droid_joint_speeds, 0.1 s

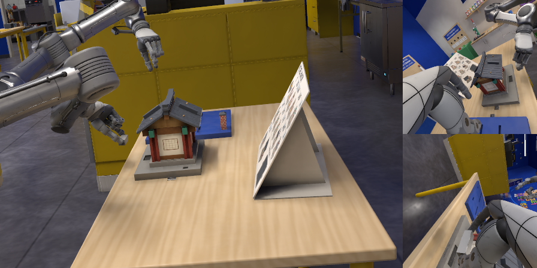R joints 109 5 -93 112 35 -64 57, 427 321 74, 61 -1 -79, 8 100 5, 30, tips 13 18 134, 17 78 136, 7 48 68, -11 47 60. L joints 66 95 -44 56 144 -99 -70, 528 629 239, 12 -25 -96, -41 87 -27, 28, tips 14 -20 134, 16 -82 135, 7 -47 80, -11 -43 71. Torso joints 523. Base. Camera 672 -1362 536, 0 96 -27, 99 -3 -11

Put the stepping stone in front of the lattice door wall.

[-0.12, 0.00, -0.20, -0.22, -0.17, 0.28, -0.06, 0.86, 0.000, 0.000, 0.000, 0.000, 0.000, 0.000, 0.000, 0.000, 0.000, 0.000, 0.000, 0.000, 0.03, -0.01, 0.01, -0.01, -0.02, -0.02, 0.02, 0.73, 0.000, 0.000, 0.000, 0.000, 0.000, 0.000, 0.000, 0.000, 0.000, 0.000, 0.000, 0.000, -0.009, 0.000, 0.000, 0.00]
